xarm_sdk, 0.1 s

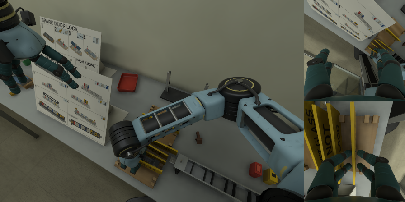R 289 32 47, 6 -4 -100, -85 53 -7, 10, tips 19 -13 131, 19 14 131, -19 14 131, -19 -15 131. L 409 217 352, 0 0 -100, 0 -100 0, 112, tips 19 66 131, 19 -66 131, -19 -66 131, -19 66 131. Base. Head -7 52. Camera 128 -7 598, 61 -7 -79, -12 -99 0
right.set_servo_cartesian([288.9, 32.4, 46.7, -176.0, -0.3, -122.1])
right.set_gripper_position(79)
right.move_thumb(18.6, -12.7, 131.1)
right.move_index(18.6, 13.8, 131.0)
right.move_middle(-18.6, 13.8, 131.0)
right.move_ring(-18.6, -15.0, 130.8)
left.set_servo_cartesian([409.2, 217.2, 352.4, 180.0, 0.1, 0.0])
left.set_gripper_position(850)
left.move_thumb(18.6, 66.1, 131.0)
left.move_index(18.6, -66.1, 131.0)
left.move_middle(-18.6, -66.1, 131.0)
left.move_ring(-18.6, 66.1, 131.0)
base.move(0.0, 0.0, 0.0)
head.move(-6.8, 51.9)

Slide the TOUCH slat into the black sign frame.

right.set_servo_cartesian([289.0, 31.9, 42.9, -176.0, -0.2, -122.1])
right.set_gripper_position(13)
right.move_thumb(18.6, -7.7, 131.1)
right.move_index(18.6, 8.8, 131.0)
right.move_middle(-18.6, 8.8, 131.0)
right.move_ring(-18.6, -11.0, 130.8)
left.set_servo_cartesian([409.1, 217.2, 352.4, 180.0, 0.0, 0.0])
base.move(0.0, 0.1, 0.0)
